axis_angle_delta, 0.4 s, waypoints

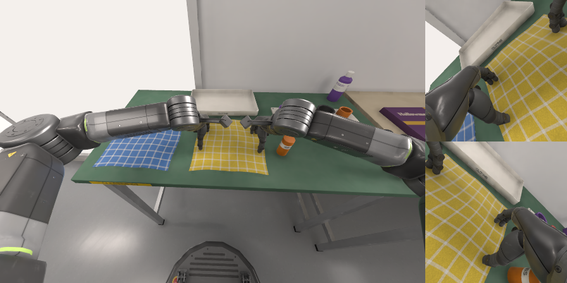R 517 -154 864, 1 0 -100, 100 5 1, 78, tips 15 0 124, 24 93 125, 6 93 125, -10 40 66, -21 39 60. L 525 52 865, 1 0 -100, -99 13 -1, 78, tips 15 0 125, 24 -94 125, 6 -93 125, -10 -40 66, -21 -39 59. Base. Camera 155 2 1269, 65 2 -76, 3 -100 -1

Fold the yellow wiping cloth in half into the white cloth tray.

right position: -0.1 0.0 -0.4; thumb: 0.0 0.0 0.0; index: 0.0 0.0 0.0; middle: 0.0 0.0 0.0; ring: 0.0 0.0 0.0; little: 0.0 0.0 0.0
left position: -0.1 0.0 -0.4; rotation: -0.56 -0.80 -0.20 0.1; thumb: 0.0 0.0 0.0; middle: 0.0 0.0 0.0; ring: 0.0 0.0 0.0; little: 0.0 0.0 0.0
base: 0.0 0.0 0.0
